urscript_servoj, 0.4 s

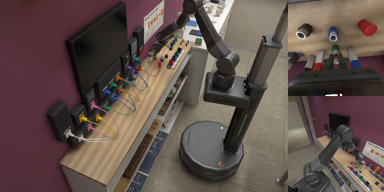R joints 23 51 83 14 21 -25, 605 -275 48, 42 -8 -91, 18 98 0, 18. Torso joints 523. Base. Camera 271 1387 1113, 19 -72 -67, -97 -25 0
servoj([0.3957, 0.8957, 1.4517, 0.2483, 0.3744, -0.4277])
rq_move(214)
set_torso([0.523])
set_base([0.000, 0.000, 0.0000])

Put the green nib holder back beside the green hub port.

servoj([0.3945, 0.8170, 1.4513, 0.2067, 0.4512, -0.3815])
rq_move(221)
